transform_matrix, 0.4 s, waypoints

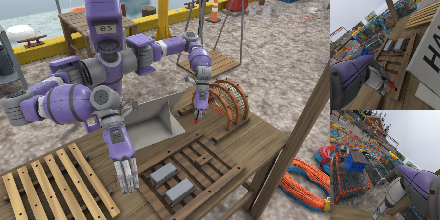R 633 -243 385, 25 -10 -96, 93 -26 27, 96, tips 15 -12 123, 21 106 124, 4 106 125, -13 107 122. L 398 293 152, -1 1 -100, -76 65 1, 0, tips 16 -40 124, 24 -51 125, 6 -56 125, -10 -43 55. Base. Camera 1006 -425 962, -59 49 -64, 62 78 2
right matrix: 0.274 0.928 0.253 0.633 0.961 -0.257 -0.097 -0.243 -0.025 0.270 -0.962 0.385; gripper: 0.096; thumb: 0.015 -0.012 0.123; index: 0.021 0.106 0.124; middle: 0.004 0.106 0.125; ring: -0.013 0.107 0.122
left matrix: -0.651 -0.759 -0.012 0.398 -0.759 0.651 0.006 0.293 0.004 0.013 -1.000 0.152; gripper: 0.000; thumb: 0.016 -0.040 0.124; index: 0.024 -0.051 0.125; middle: 0.006 -0.056 0.125; ring: -0.010 -0.043 0.055
base: 0.000 0.000 0.000

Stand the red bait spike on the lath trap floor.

right matrix: 0.274 0.928 0.253 0.632 0.962 -0.257 -0.096 -0.243 -0.024 0.270 -0.963 0.385
left matrix: -0.651 -0.759 -0.003 0.490 -0.759 0.651 0.005 0.243 -0.002 0.006 -1.000 0.153; thumb: 0.016 -0.051 0.120; index: 0.023 -0.048 0.124; middle: 0.006 -0.047 0.121; ring: -0.010 -0.043 0.056
